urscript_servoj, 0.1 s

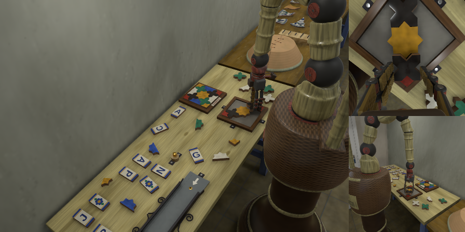R joints 50 15 51 109 -3 5 -72, 259 -274 904, -1 0 -100, 42 -91 -1, 58. Torso joints 392. Base. Camera 252 1014 1963, 26 -70 -67, -96 -28 -8
servoj([0.8727, 0.2610, 0.8951, 1.8983, -0.0451, 0.0942, -1.2651])
rq_move(143)
set_torso([0.392])
set_base([0.000, 0.000, 0.0000])

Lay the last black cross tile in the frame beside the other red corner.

servoj([0.8756, 0.2638, 0.8973, 1.8968, -0.0462, 0.0911, -1.2669])
rq_move(154)
